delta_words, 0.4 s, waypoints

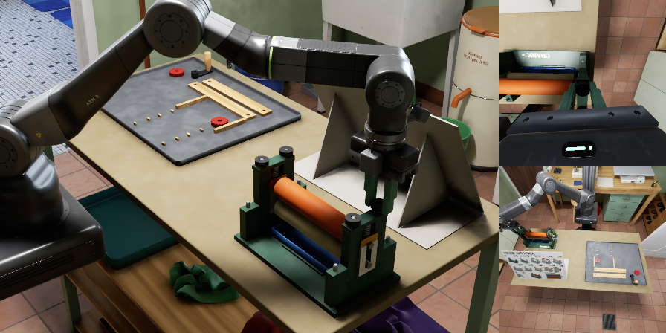R 218 703 1046, 0 100 0, 69 0 -72, 26. Base. Camera 890, -1 51 86, 100 1 0

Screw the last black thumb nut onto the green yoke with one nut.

R left 1 away 1 cw 49 close 25 B500500500
